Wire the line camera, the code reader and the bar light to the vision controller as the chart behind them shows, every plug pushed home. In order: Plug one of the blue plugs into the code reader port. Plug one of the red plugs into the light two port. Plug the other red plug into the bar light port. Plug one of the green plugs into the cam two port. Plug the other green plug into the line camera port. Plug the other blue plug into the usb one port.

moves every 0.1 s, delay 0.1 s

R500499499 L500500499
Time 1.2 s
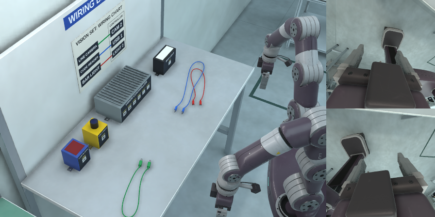C545 R628813609500600500525500597094e637706561 L557794422500600500524500597094e611695428

B503499499
B510496496
B519492491
B529489486
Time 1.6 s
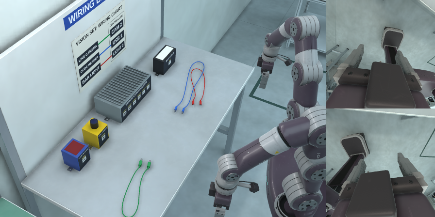C545 R628812611499600501526500597094e636706562 L555794424500600500525500597094e609695429

B538485483
R497501502 L497500502 B546482480
B552479476
B556477474
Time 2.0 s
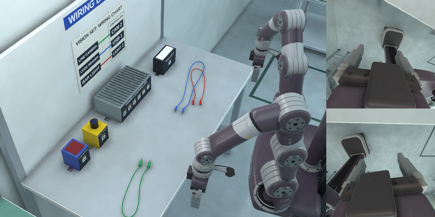C545 R620813623500600501532500595094e627706573 L536794441500600500531500595094e593695442

B559476473
B561475472
B562475472
B560476473
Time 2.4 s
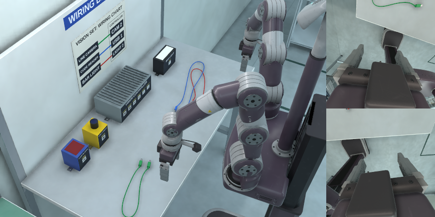C545 R610813643500600500539500592094e614706591 L512794468501600500538500592094e570695463

B557477474
B552479476
B546481479
B538484482
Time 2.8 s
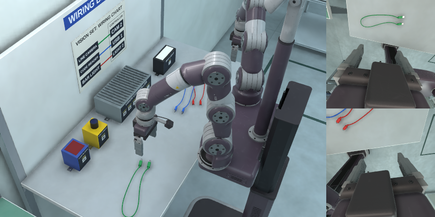C545 R602813661500600500546500589094e602706610 L490794495501600500545500589094e548695486

B530488486
B521492490
B511496495
hold
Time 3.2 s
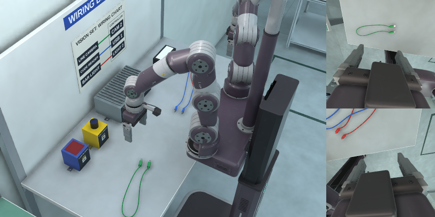C545 R600813671500600500550500587094e596706620 L481794508501600500549500587094e537695499

hold
hold
hold
hold
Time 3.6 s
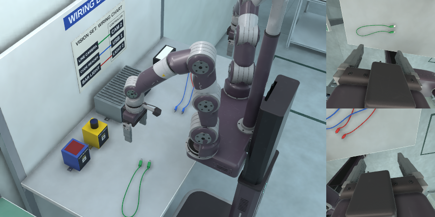C545 R600813670500600501550500587094e596706621 L482794508500600500549500587094e536695500

hold
hold
hold
hold
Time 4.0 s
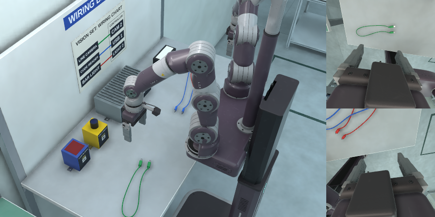C545 R600813670500600500550500587094e596706621 L481794508501600500549500587094e536695500

R500504499e500504500 L500504499e500504500
R500511499e500512500 L500512499e500512500
R500519499e500519500 L500519499e500519500
R500524499e500523502 L500524499e498522500
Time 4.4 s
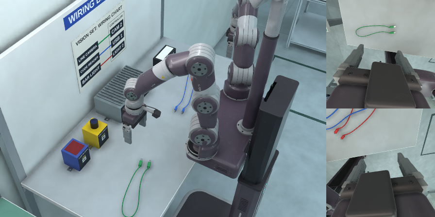C545 R600817670500600500550500587094e596708621 L482797508500600500549500587094e536697500

R500524499e500523502 L500525499e497522500
R500521499e500521501 L500523499e499521500
R500520500e500521501 L500521499e500521500
R500520499e500521500 L500520499e500520500
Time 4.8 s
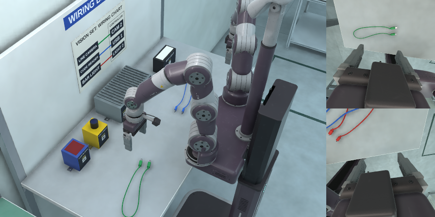C545 R600827670500600500550500587094e596718622 L482808508501600500549500587094e535707500

R500519499e500520499 L500519500e501520500
R500515499e500518497 L500516499e503520500
R500509499e500514496 L500509499e505515499
R500502499
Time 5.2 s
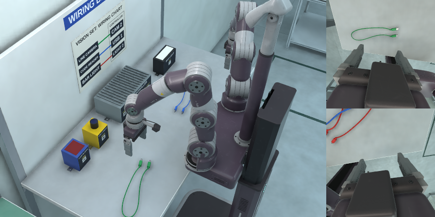C545 R600835670500600500550500587094e596727622 L481816508500600500549500587094e535716500

hold
hold
hold
hold
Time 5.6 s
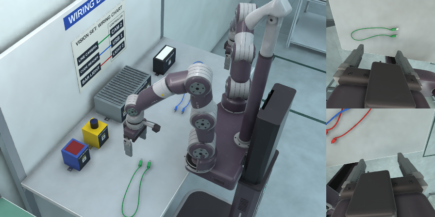C545 R600835670500600500550500587094e596729621 L481816508501600500549500587094e536717500

R487504489500491500460 L491512507502500501460
R472508477500481500460 L482524516504500501460
R462511470500474500460 L474532522505500501460
R458512467500471500468 L470536525506500502484
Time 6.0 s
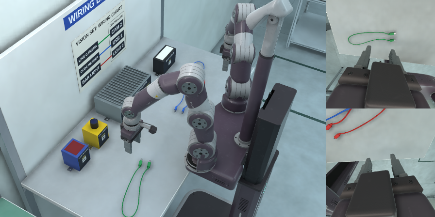C545 R592838664500600501533499594046e593728619 L477823513500600503549497587043e529719501

R458513465500470500500 L470538527506500503500
R458513465499470501500 L471537526506500503500
R458513466499470501500 L477531522506500503500
R458513466499470501500 L483522516505500502500
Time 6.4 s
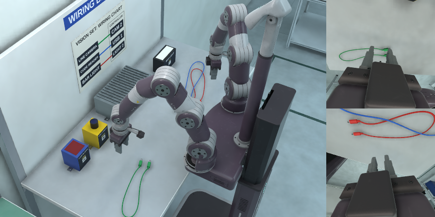C545 R573844650501600501488500599024e584727615 L464839524498599511549492587038e509727507

R459512466499470501500 L490511508
R459513465499470501500
R458513465500470502500
R458513465499470502500
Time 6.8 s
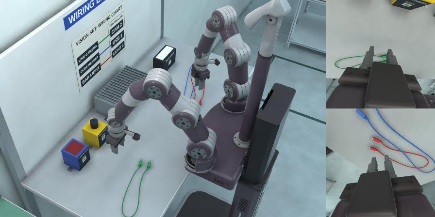C545 R554850635501600501446500584024e572729612 L460844527497599514549490587038e502731509

R458514466499471501500
R458515466499472501500
R459518467499477501500
R462521469499482502500
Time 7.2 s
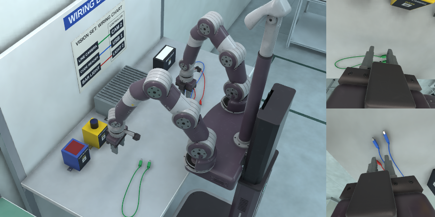C545 R535857621501600501416501554024e557733607 L460844527496599514549490587038e503731509

R470519475499488502500
R480514483499493501500
R490507491
R497502497
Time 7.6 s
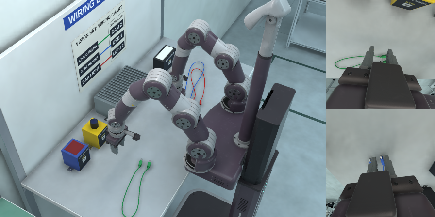C545 R523864612501600500408501540024e544740602 L460844527496599514549489587038e503731509

hold
hold
hold
hold
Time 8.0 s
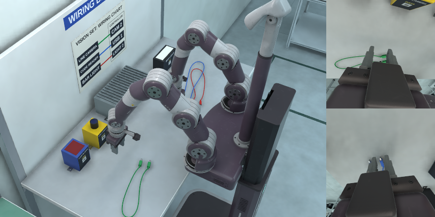C545 R523864612500600500408500540024e544741602 L460844527496599514549489587038e503731509

R501499500 L502499500
hold
hold
hold
R502506499500496500500
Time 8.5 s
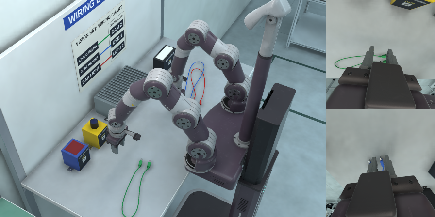C545 R523864612500600500408500540024e544741602 L460844527496599514549489587038e503731509

R503512498500492500500
R503514498500493501500
R502513498500496501500
R502510499500498500500
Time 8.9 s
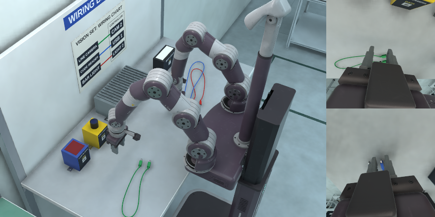C545 R524869611500600500405500533024e541744603 L460844527496599514549489587038e503731509

R501506500
R501503500
hold
hold
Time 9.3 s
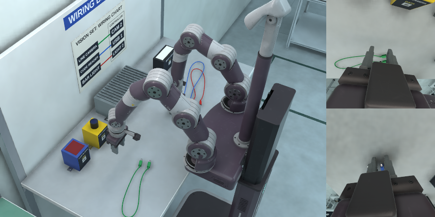C545 R524872611500600500405500531024e539747604 L460844527496599514549489587038e503731509

R501499500500500500495
hold
hold
hold
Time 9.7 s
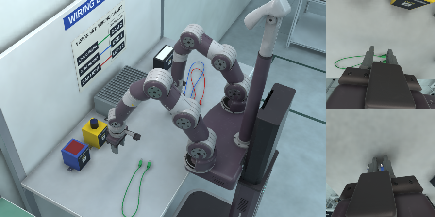C545 R524872611500600500405500531019e539747604 L460844527496599514549489587038e503731509

R501499500500500500481
hold
hold
hold
R499481498500501500500
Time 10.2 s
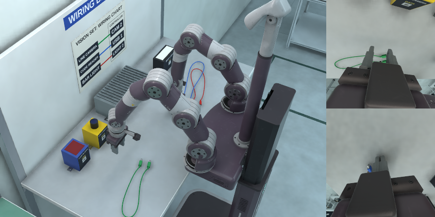C545 R524872611501600500405501531003e539747604 L460844527496599514549489587038e503731509

R495463495500504499500
R488458490498512496500
R482462485496520492500
R479476482494526490500
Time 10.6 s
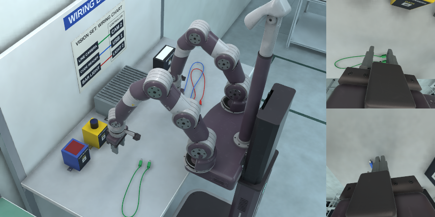C545 R521860609502600499408503539003e545738599 L460844527496599514549489587038e503731509

R478491482492530489500
R478499482491532490500
R479501481490532492500 L503499503502499500500
R479501481488532493500 L514499515509499498500
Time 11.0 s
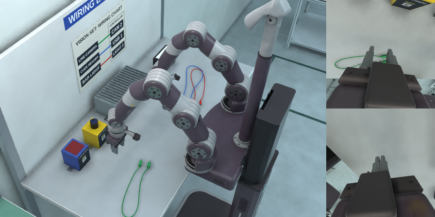C545 R511854601515598485434521572003e540740597 L460844527496599514549489587038e503731509

R478500481487533494500 L525499529518499496500
R477500481487533496500 L533499539525499494500
R476500481487533498500 L536499544529498493500
R475500482486533500500 L536498546530497493500
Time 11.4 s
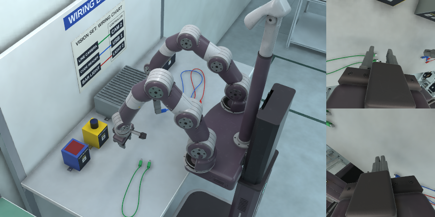C545 R501854593511592461477540589003e535746601 L470844538502593536546467583038e504731509

R473499482486533501500 L535498547529496493500
R471499482486533502500 L531503546525496493500
R470499482487532504500 L524509543520496495500
R472499485490525504500 L515513534512497497500
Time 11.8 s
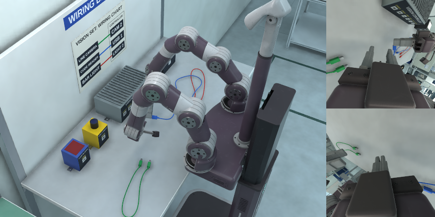C545 R489855585487582444520558579003e534750603 L484845559507571570536433565038e500738512

R477499487494516504500 L507513522
R486499491497509503500 L503508511
R495499497 L502502504
R500498499499501500500
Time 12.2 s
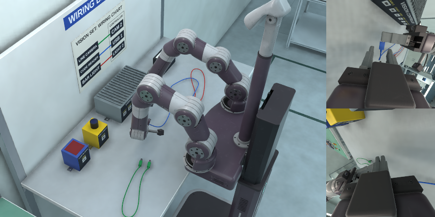C545 R479855580468575442536566566003e532752601 L488850569507564577532426559038e497745519

R501499500
L501500500
hold
L501500501
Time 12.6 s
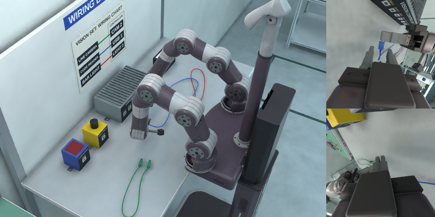C545 R479855580468574441536567565003e532752602 L488850570507564577532426559038e497746519

L502503505
L502507510501499500500
L502508513
L502508512
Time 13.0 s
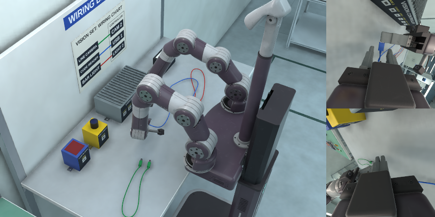C545 R479855580468574442536567565003e532752602 L488852572507563577532425558038e496748521

L502506509
L502503506
hold
L501500500
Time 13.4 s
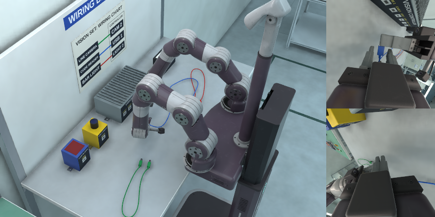C545 R479855580468574442536567565003e532752602 L488855576507563577532425558038e496751525

hold
L501500500500500500492
hold
hold
hold
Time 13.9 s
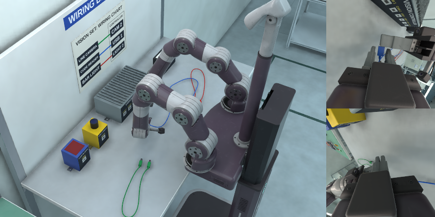C545 R479855580468574442536567565003e532752602 L489855577507563577532425558030e496751525

L501499499500499500470
hold
L501499500500500500500
hold
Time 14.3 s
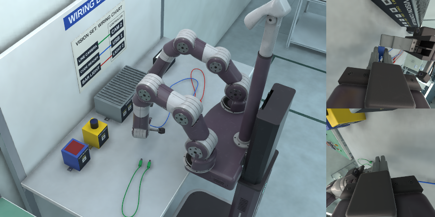C545 R479855580468574441536567565003e532752602 L489855576506563577532425558016e496751525

hold
hold
R501499499500500500516
hold
hold
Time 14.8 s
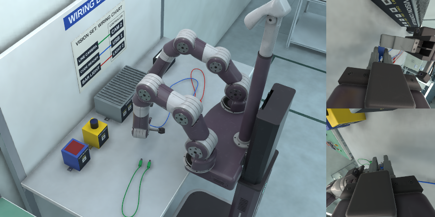C545 R479855579468574441537567565019e532752602 L489855577506563577532425558016e496751525

hold
R504492506
R510479517
R519474530504501499500 L494496493498500501500
R529478542509501497500 L481491483493500504500
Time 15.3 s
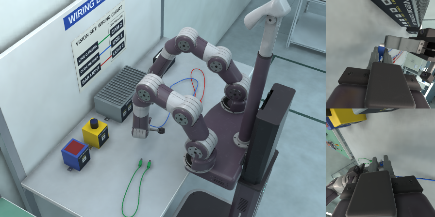C545 R481851583467574442536567565019e535749603 L488855577506563577531425558016e496751525

R536486549513501495500 L468492472486500508500
R539493552516501493500 L458499463478500511500
R539498553518501492500 L452505458473500514500
R539499555519501492500 L449506456471500516500
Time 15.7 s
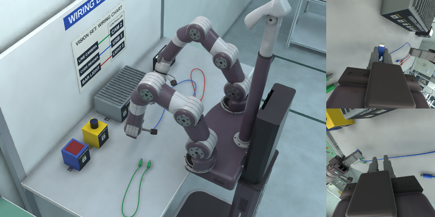C545 R495844603471585456542552574019e547739607 L476853565500577564539441571016e497744519

R539498554519501492500 L449506456472499516500
R538497551519501493500 L452506458474499515500
R535497546517501494500 L457507462478499513500
R530498539514500494500 L465509470485499509500
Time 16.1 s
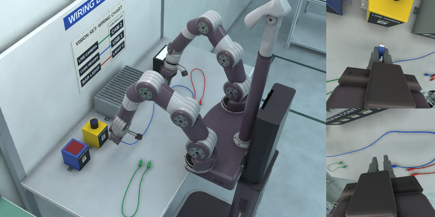C545 R512843626480596481547526584019e557733610 L455857547482594530548482586016e495741518

R521499528511500495500 L475509480491499506500
R511499514 L486505490
L494501498
L498499501
